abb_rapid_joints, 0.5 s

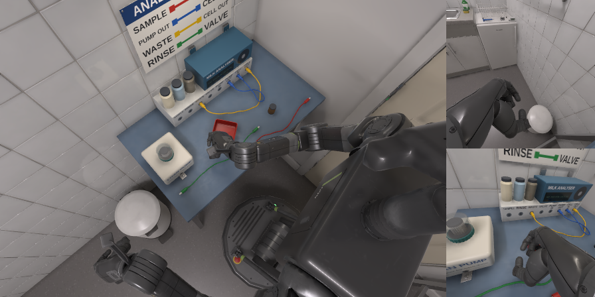R joints 23 16 -54 114 -13 -94 106, 435 -43 72, 32 35 -88, 72 -69 -1, 6, tips 18 32 107, 18 63 108, 6 43 74, -10 40 66, -21 39 60. L joints 9 23 14 131 7 -105 83, 421 383 199, 53 -28 -80, -25 -95 17, 9, tips 18 -30 107, 17 -65 108, 6 -44 74, -10 -40 66, -21 -39 60. Torso joints 370. Base. Camera 180 211 958, 22 -30 -93, -79 -61 1
T_ROB_R: MoveAbsJ [22.7,16.1,-53.6,113.6,-12.7,-94.3,105.6], vmax, fine, tool0;
T_ROB_R: g_MoveTo 6.0;
T_ROB_R: Set_thumb [17.7,31.8,106.5];
T_ROB_R: Set_index [17.8,62.5,107.9];
T_ROB_R: Set_middle [5.8,43.1,74.4];
T_ROB_R: Set_ring [-9.9,40.1,66.0];
T_ROB_R: Set_little [-21.0,38.6,59.8];
T_ROB_L: MoveAbsJ [9.5,23.2,14.0,130.7,6.6,-104.9,83.3], vmax, fine, tool0;
T_ROB_L: g_MoveTo 9.4;
T_ROB_L: Set_thumb [17.6,-29.7,106.6];
T_ROB_L: Set_index [17.5,-64.8,108.0];
T_ROB_L: Set_middle [6.3,-43.5,74.5];
T_ROB_L: Set_ring [-9.7,-40.3,65.8];
T_ROB_L: Set_little [-21.4,-39.1,59.6];
Set_torso [370.0];
Set_base [0.0,0.0,0.0];

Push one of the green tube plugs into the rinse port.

T_ROB_R: MoveAbsJ [25.9,7.6,-65.5,105.0,-14.1,-84.5,99.2], vmax, fine, tool0;
T_ROB_R: Set_thumb [17.7,31.8,106.6];
T_ROB_R: Set_index [17.4,62.6,107.9];
T_ROB_R: Set_middle [5.7,43.3,74.8];
T_ROB_R: Set_ring [-10.0,40.0,65.8];
T_ROB_R: Set_little [-20.6,38.6,59.9];
T_ROB_L: g_MoveTo 9.5;
T_ROB_L: Set_thumb [17.3,-29.1,106.4];
T_ROB_L: Set_index [17.5,-64.4,108.0];
T_ROB_L: Set_middle [6.2,-43.7,74.7];
T_ROB_L: Set_ring [-9.7,-41.0,65.8];
T_ROB_L: Set_little [-20.8,-39.1,59.0];
